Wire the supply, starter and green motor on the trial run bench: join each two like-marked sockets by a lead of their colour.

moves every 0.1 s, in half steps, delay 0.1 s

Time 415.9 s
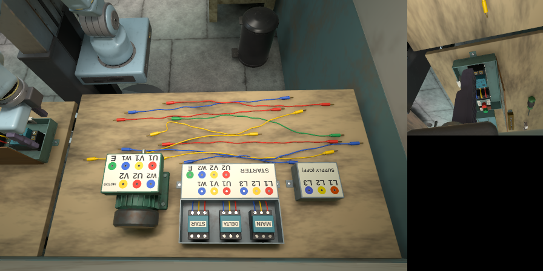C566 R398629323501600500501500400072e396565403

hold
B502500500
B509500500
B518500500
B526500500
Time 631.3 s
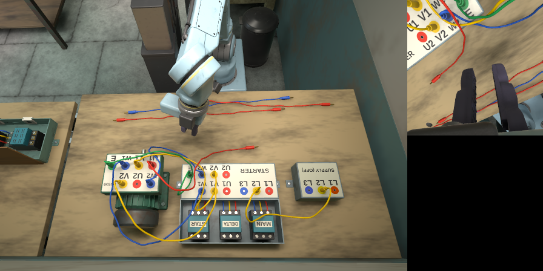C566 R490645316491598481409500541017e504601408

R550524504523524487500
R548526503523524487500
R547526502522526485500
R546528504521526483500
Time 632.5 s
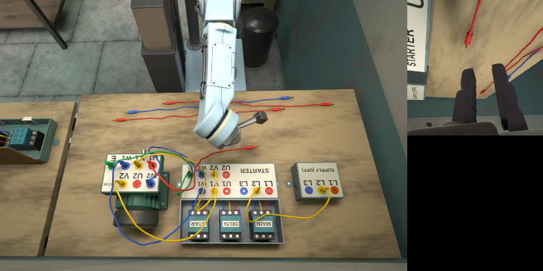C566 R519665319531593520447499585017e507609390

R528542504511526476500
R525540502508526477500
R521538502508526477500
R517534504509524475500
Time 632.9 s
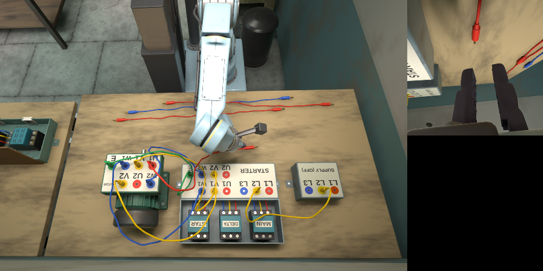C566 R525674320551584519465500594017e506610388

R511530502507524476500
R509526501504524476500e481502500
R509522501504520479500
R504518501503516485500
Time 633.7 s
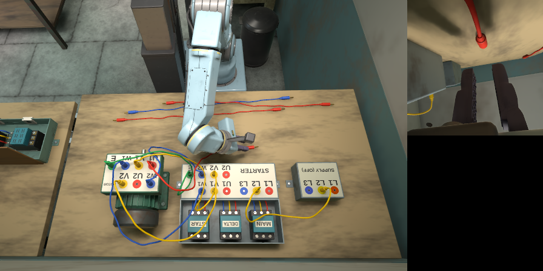C566 R528683320574567508490500599017e501610388

hold
hold
R506508502500500500503
R514516504500498500500
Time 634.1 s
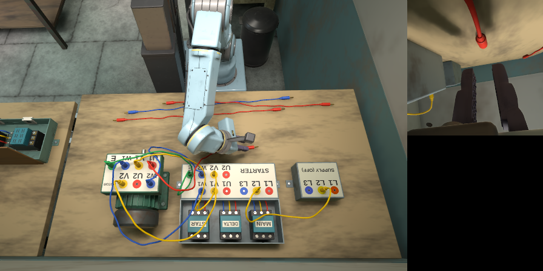C566 R528683320574567508490500599017e501611388

R520526506500496500500
R522530507
R516528505500498500500
R508522503
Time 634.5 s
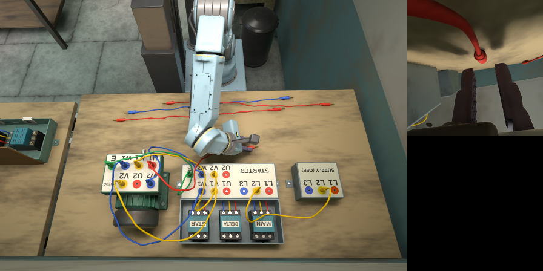C566 R533688321574567509488500599020e503611386

R502518501
R500512500
hold
hold
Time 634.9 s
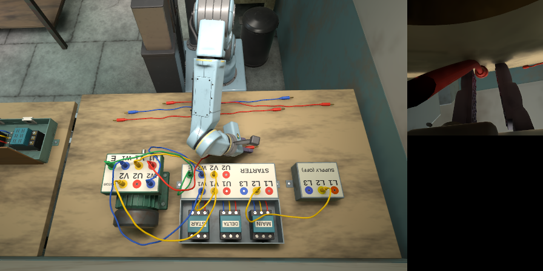C566 R533692322574567510487500599020e503612384

R500502500500500500490
R500502500500500500490
R500502500500500500490
R500502500500500500485
hold
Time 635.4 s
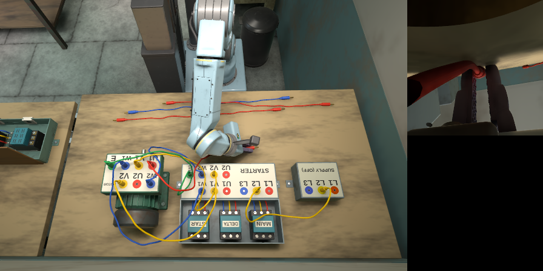C566 R533692322574567510487500599011e503612384

hold
hold
hold
hold
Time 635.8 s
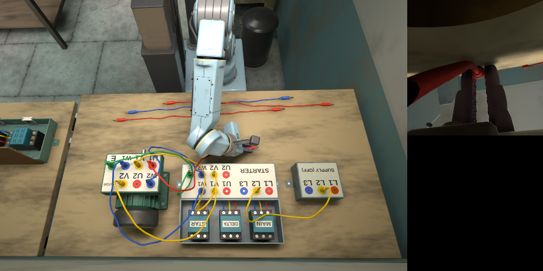C566 R533692322574567510487500599010e503612384

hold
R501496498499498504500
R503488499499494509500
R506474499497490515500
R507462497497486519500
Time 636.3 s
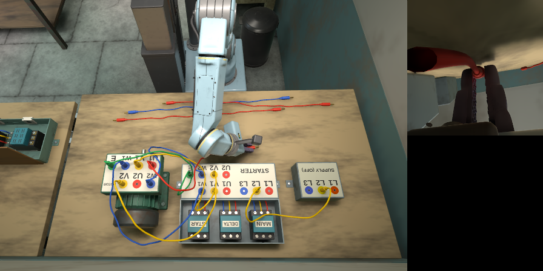C566 R533690322570570511484500599010e504612385

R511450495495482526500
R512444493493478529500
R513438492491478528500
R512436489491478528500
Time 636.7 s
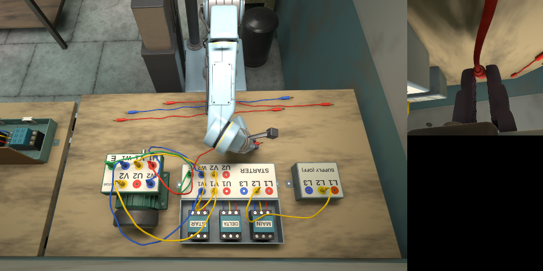C566 R536678320553583517470500595012e509610388

R512438486489478528500
R511438483487478527500
R510438481487478527500
R511440476487478527500
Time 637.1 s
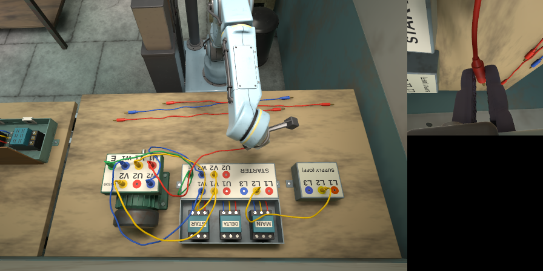C566 R538664317532593516454500589010e514609390

R512442474485478526500
R511440472482476527500
R508444469481478526500
R507446464480478523500
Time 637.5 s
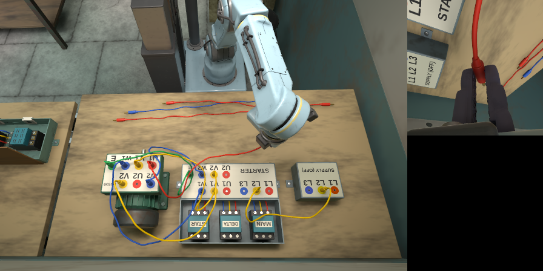C566 R540651311510599508440500580010e519611387

R506448461480478523500
R506450458480478523500
R504452457479478522500
R502454453477478521500
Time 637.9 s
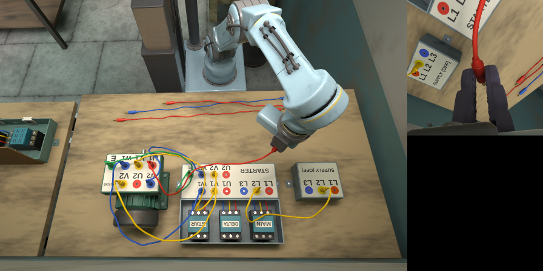C566 R542640303493599493427500568010e525615382

R497458450475478520500
R490462446476478518500
R482472447475478517500
R473484446475478517500
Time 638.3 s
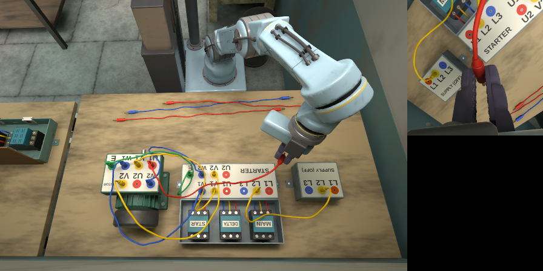C566 R540631292482595473417500555010e530621375

R463496454473478516500e464470526
R460512459474478514500
R459520471475478510500
R459532475476480508500
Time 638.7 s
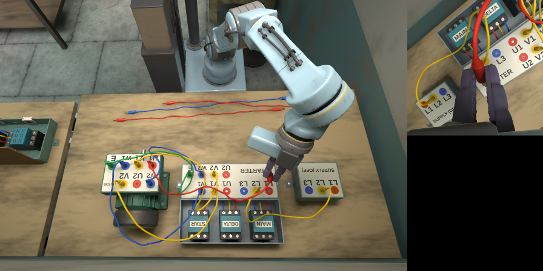C566 R532631282478585452409499541010e524617379

R453544484477478506500
R449558490481472504500
R448572499489470502500
R450584510494466501500
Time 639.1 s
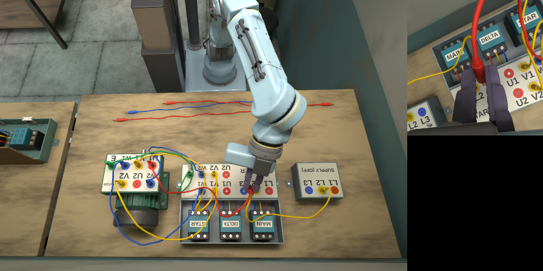C566 R522642278485575436403500523010e514609390

R460588521498466499500
R471584526498468499500
R481574526500474500500
R487562520500480500500
